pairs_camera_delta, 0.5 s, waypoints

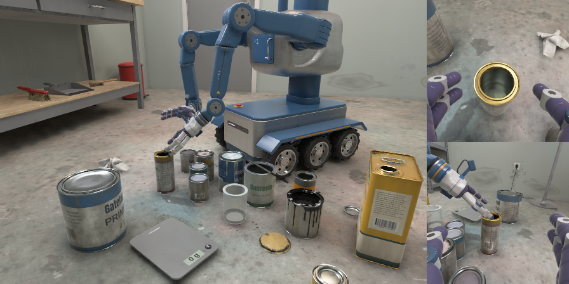R -158 -105 1273, -24 40 -89, -96 -21 16, 126, tips 0 -75 146, 12 74 147, -12 74 147. L -168 16 1089, -75 64 15, -10 -33 94, 91, tips 0 54 146, 12 -54 146, -12 -54 146. Camera 566, -1 -94 -33

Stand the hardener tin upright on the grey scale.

R: position x=-1 y=+0 z=+1 rotation rx=+0.0 ry=+0.0 rz=+0.1 | L: position x=-19 y=+46 z=+14 rotation rx=+0.0 ry=+0.2 rz=+0.1 grip=-7 thumb thumb_x=+0 thumb_y=-1 thumb_z=+0 index index_x=+0 index_y=+2 index_z=+0 middle middle_x=+0 middle_y=+2 middle_z=+0
